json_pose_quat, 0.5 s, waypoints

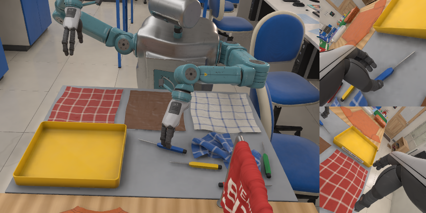R 442 -371 232, 0 0 -100, 100 0 0, 96, tips 15 -12 123, 21 106 124, 4 106 125. L 693 24 44, 0 0 -100, -98 19 0, 36, tips 15 -22 124, 21 -72 125, 4 -72 125. Base. Camera 1446 62 685, -82 -8 -56, -13 99 5
{"right": {"position": [0.442, -0.371, 0.232], "rotation": [0.000, -0.707, -0.707, 0.000], "gripper": 0.096, "thumb": [0.015, -0.012, 0.123], "index": [0.021, 0.106, 0.124], "middle": [0.004, 0.106, 0.125]}, "left": {"position": [0.693, 0.024, 0.044], "rotation": [0.001, -0.636, 0.772, -0.001], "gripper": 0.036, "thumb": [0.015, -0.022, 0.124], "index": [0.021, -0.072, 0.125], "middle": [0.004, -0.072, 0.125]}, "base": [0.000, 0.000, 0.000]}

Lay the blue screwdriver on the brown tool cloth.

{"left": {"position": [0.693, 0.024, 0.015], "thumb": [0.015, -0.021, 0.124]}}
